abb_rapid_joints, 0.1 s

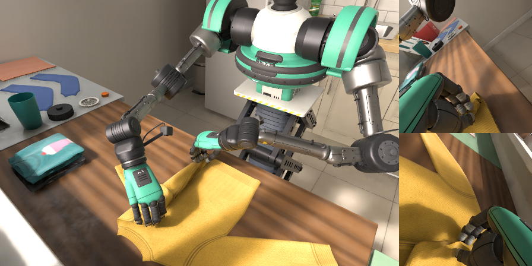R joints 63 12 -45 59 66 -70 -43, 620 -14 26, 0 -1 -100, 34 94 -1, 12, tips 15 33 124, 21 60 125, 4 60 125, -12 60 122, -28 61 109. L joints 40 34 -54 114 73 -60 -36, 371 -45 25, 0 -22 -98, 0 98 -22, 4, tips 15 -37 124, 21 -55 125, 4 -57 125, -12 -57 122, -28 -58 109. Torso joints 217. Base. Camera 874 333 563, -64 -51 -58, -63 78 0
T_ROB_R: MoveAbsJ [63.3,11.7,-44.6,59.2,65.6,-69.9,-43.5], vmax, fine, tool0;
T_ROB_R: g_MoveTo 12.1;
T_ROB_R: Set_thumb [14.7,32.8,124.3];
T_ROB_R: Set_index [21.2,59.5,125.2];
T_ROB_R: Set_middle [4.1,60.3,125.3];
T_ROB_R: Set_ring [-12.2,60.0,121.6];
T_ROB_R: Set_little [-27.6,61.2,109.4];
T_ROB_L: MoveAbsJ [40.1,34.5,-53.8,114.1,73.0,-60.0,-35.6], vmax, fine, tool0;
T_ROB_L: g_MoveTo 3.9;
T_ROB_L: Set_thumb [14.9,-36.9,124.2];
T_ROB_L: Set_index [21.3,-54.7,124.7];
T_ROB_L: Set_middle [3.9,-56.9,125.2];
T_ROB_L: Set_ring [-12.3,-56.6,121.8];
T_ROB_L: Set_little [-27.9,-57.9,109.3];
Set_torso [217.4];
Set_base [0.0,0.0,0.0];

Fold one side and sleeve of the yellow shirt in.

T_ROB_R: MoveAbsJ [63.6,11.3,-44.6,58.6,65.6,-69.9,-43.5], vmax, fine, tool0;
T_ROB_R: g_MoveTo 17.3;
T_ROB_R: Set_thumb [14.8,29.9,124.3];
T_ROB_R: Set_index [21.2,63.7,125.2];
T_ROB_R: Set_middle [4.1,63.8,125.2];
T_ROB_R: Set_ring [-12.2,64.2,121.6];
T_ROB_R: Set_little [-27.6,66.3,109.4];
T_ROB_L: MoveAbsJ [40.1,34.9,-53.6,114.3,73.3,-60.1,-35.8], vmax, fine, tool0;
T_ROB_L: g_MoveTo 12.1;
T_ROB_L: Set_thumb [14.9,-32.2,124.3];
T_ROB_L: Set_index [21.3,-61.5,125.3];
T_ROB_L: Set_middle [3.9,-61.2,125.2];
T_ROB_L: Set_ring [-12.3,-62.0,121.8];
T_ROB_L: Set_little [-28.0,-63.7,109.4];
Set_base [0.1,0.1,0.0];
